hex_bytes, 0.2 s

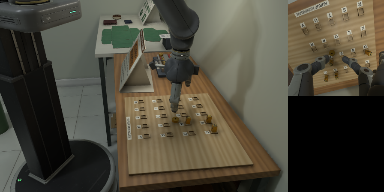R 119 463 711, 0 100 1, 25 0 97, 39, tips 0 -32 176, 30 124 157, 0 30 178, -30 124 157. Base. Camera 1372, 0 53 85, 100 0 0

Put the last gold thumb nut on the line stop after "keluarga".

7CE74C8D980A7F8795BE8800800800800800800800800800800800800800800800
